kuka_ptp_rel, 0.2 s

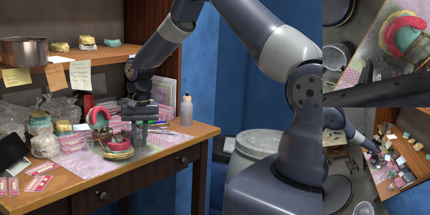R joints 4 62 68 0 50 35, 603 -40 30, 0 0 -100, 64 77 0, 18. Torso joints 500. Camera -178 684 444, 66 -70 -28, -72 -69 1

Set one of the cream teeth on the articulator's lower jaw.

PTP_REL {A1 0.02, A2 0.67, A3 -0.12, A4 0.00, A5 -0.54, A6 -0.02}
